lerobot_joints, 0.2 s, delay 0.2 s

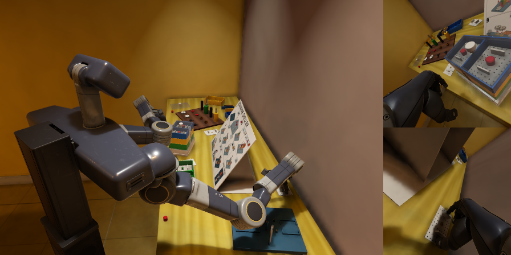R joints 44 65 -56 47 72 -62 -60, 669 -376 21, 17 -18 -97, 72 69 0, 44, tips 15 6 125, 15 86 126, 6 44 74, -10 40 66, -22 39 59. L joints -26 81 84 90 -51 -75 -57, 570 338 103, -1 -1 -100, -99 -15 1, 39, tips 15 -10 124, 15 -84 125, 6 -44 74, -10 -40 66, -22 -39 60. Torso joints 563. Base. Camera -275 -671 795, 66 59 -46, 66 -75 -2
{"right_j1.pos": 44.2, "right_j2.pos": 65.5, "right_j3.pos": -56.4, "right_j4.pos": 47.1, "right_j5.pos": 71.8, "right_j6.pos": -62.0, "right_j7.pos": -59.6, "right_grip.pos": 46, "right_thumb_x.pos": 14.9, "right_thumb_y.pos": 6.2, "right_thumb_z.pos": 124.7, "right_index_x.pos": 15.2, "right_index_y.pos": 86.2, "right_index_z.pos": 125.7, "right_middle_x.pos": 6.4, "right_middle_y.pos": 43.5, "right_middle_z.pos": 74.3, "right_ring_x.pos": -9.9, "right_ring_y.pos": 40.4, "right_ring_z.pos": 65.7, "right_little_x.pos": -21.5, "right_little_y.pos": 38.7, "right_little_z.pos": 59.2, "left_j1.pos": -26.0, "left_j2.pos": 81.4, "left_j3.pos": 83.8, "left_j4.pos": 90.2, "left_j5.pos": -51.0, "left_j6.pos": -75.2, "left_j7.pos": -56.8, "left_grip.pos": 40, "left_thumb_x.pos": 14.5, "left_thumb_y.pos": -9.8, "left_thumb_z.pos": 124.3, "left_index_x.pos": 14.8, "left_index_y.pos": -83.6, "left_index_z.pos": 125.4, "left_middle_x.pos": 6.2, "left_middle_y.pos": -43.7, "left_middle_z.pos": 73.9, "left_ring_x.pos": -9.8, "left_ring_y.pos": -40.3, "left_ring_z.pos": 65.9, "left_little_x.pos": -21.7, "left_little_y.pos": -38.7, "left_little_z.pos": 59.5, "t1.pos": 563.5, "forward.pos": 0.0, "left.pos": 0.0, "turn_left.pos": 0.0}

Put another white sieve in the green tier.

{"right_j1.pos": 44.2, "right_j2.pos": 65.3, "right_j3.pos": -56.4, "right_j4.pos": 47.1, "right_j5.pos": 71.7, "right_j6.pos": -61.8, "right_j7.pos": -59.7, "right_grip.pos": 38, "right_thumb_x.pos": 14.9, "right_thumb_y.pos": 10.1, "right_thumb_z.pos": 124.7, "right_index_x.pos": 15.2, "right_index_y.pos": 81.1, "right_index_z.pos": 125.7, "right_middle_x.pos": 6.4, "right_middle_y.pos": 43.5, "right_middle_z.pos": 74.0, "right_ring_x.pos": -9.9, "right_ring_y.pos": 40.3, "right_ring_z.pos": 65.4, "right_little_x.pos": -21.3, "right_little_y.pos": 38.7, "right_little_z.pos": 59.3, "left_j1.pos": -25.9, "left_j2.pos": 81.4, "left_j3.pos": 83.8, "left_j4.pos": 90.2, "left_j5.pos": -51.0, "left_j6.pos": -75.2, "left_j7.pos": -56.8, "left_grip.pos": 40, "left_thumb_x.pos": 14.5, "left_thumb_y.pos": -9.1, "left_thumb_z.pos": 124.3, "left_index_x.pos": 14.8, "left_index_y.pos": -84.0, "left_index_z.pos": 125.3, "left_middle_x.pos": 6.2, "left_middle_y.pos": -43.9, "left_middle_z.pos": 73.7, "left_ring_x.pos": -9.9, "left_ring_y.pos": -40.4, "left_ring_z.pos": 65.3, "left_little_x.pos": -21.2, "left_little_y.pos": -39.5, "left_little_z.pos": 58.9, "t1.pos": 563.5, "forward.pos": 0.1, "left.pos": 0.3, "turn_left.pos": 0.0}
